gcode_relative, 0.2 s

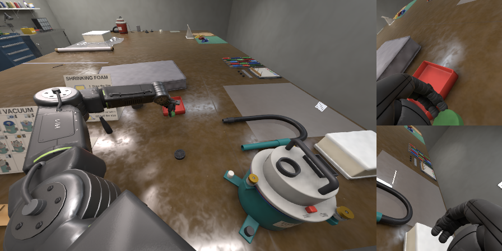R 550 -344 353, 25 5 -97, 95 20 25, 32, tips 12 17 105, 20 62 105, 5 61 105, -8 34 55, -18 33 50. L 542 438 139, 1 0 -100, -91 -41 -1, 33, tips 13 -14 105, 20 -60 105, 6 -60 105, -8 -35 48, -18 -35 43. Base. Head 34 43. Camera 122 46 569, 61 40 -68, 55 -83 0

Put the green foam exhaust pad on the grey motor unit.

T1 G91 G1 X0.0 Y0.0 Z0.0 A0.0 B0.0 C0.0 S32.3
T2 G91 G1 X2.4 Y-48.6 Z22.3 A0.2 B0.1 C-3.6 S18.4
